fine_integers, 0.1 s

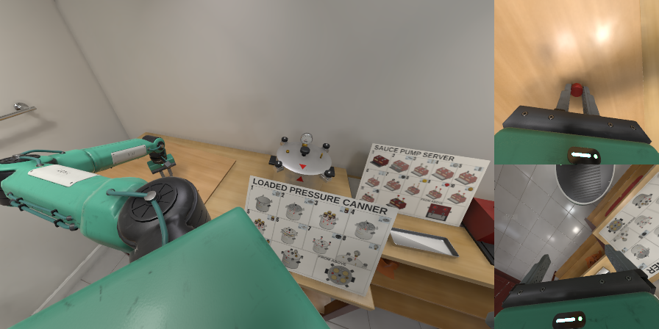R 397 -148 1146, 0 0 -100, 0 100 0, 110. L 77 794 835, 0 0 -100, -100 -7 0, 22. Base. Head 57 41. Camera 98 73 1449, 41 63 -66, 84 -54 0
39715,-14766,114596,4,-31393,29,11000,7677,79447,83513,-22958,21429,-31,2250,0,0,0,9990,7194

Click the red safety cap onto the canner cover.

39699,-14784,114602,4,-31386,3,11000,9151,78384,85847,-22968,21433,-26,0,9,-18,1,9974,7196
